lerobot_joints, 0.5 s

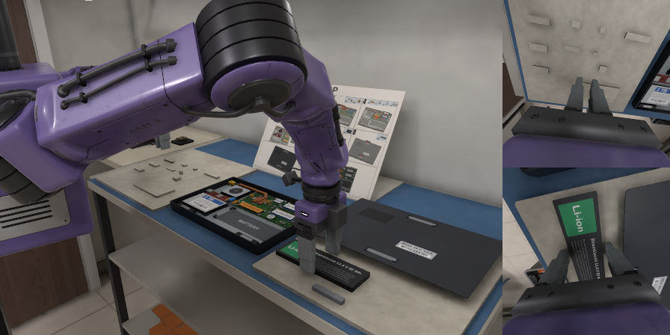R joints 122 43 35 104 91 65 -80, 497 -244 28, 0 -1 -100, 96 27 0, 69. L joints 82 89 100 125 -52 -114 -91, 392 376 115, 0 0 -100, 26 -97 -1, 16. Torso joints 698. Base. Camera 94 -742 445, 44 83 -35, 87 -48 -4
{"right_j1.pos": 122.3, "right_j2.pos": 42.7, "right_j3.pos": 35.1, "right_j4.pos": 103.6, "right_j5.pos": 91.4, "right_j6.pos": 64.9, "right_j7.pos": -79.7, "right_grip.pos": 74, "left_j1.pos": 82.5, "left_j2.pos": 88.9, "left_j3.pos": 100.3, "left_j4.pos": 125.2, "left_j5.pos": -51.8, "left_j6.pos": -113.8, "left_j7.pos": -91.3, "left_grip.pos": 17, "t1.pos": 698.5, "forward.pos": 0.0, "left.pos": 0.0, "turn_left.pos": 0.0}

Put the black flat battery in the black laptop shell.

{"right_j1.pos": 122.0, "right_j2.pos": 42.7, "right_j3.pos": 35.2, "right_j4.pos": 103.4, "right_j5.pos": 91.5, "right_j6.pos": 64.8, "right_j7.pos": -79.8, "right_grip.pos": 36, "left_j1.pos": 82.5, "left_j2.pos": 88.8, "left_j3.pos": 100.3, "left_j4.pos": 125.2, "left_j5.pos": -51.8, "left_j6.pos": -113.8, "left_j7.pos": -91.3, "left_grip.pos": 17, "t1.pos": 698.5, "forward.pos": 0.0, "left.pos": 0.0, "turn_left.pos": 0.0}
